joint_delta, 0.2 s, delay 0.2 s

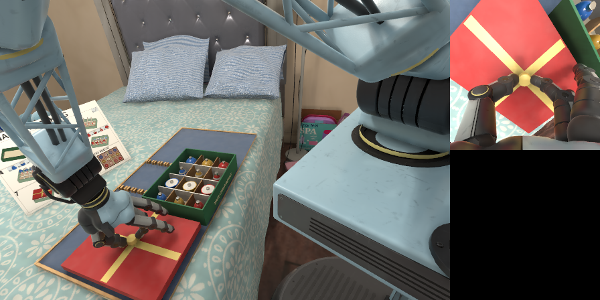R joints -78 55 -41 111 -136 -32 -58, 515 399 69, 12 -15 -98, -36 -93 10, 20, tips 0 -23 175, 30 100 174, 0 20 177, -30 101 174. Torso joints 473. Base. Camera 9 462 570, 64 -55 -54, -70 -70 -12

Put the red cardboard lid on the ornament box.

R459456434505464434550485t500518493i500495502m500472488r500498501 B500500500
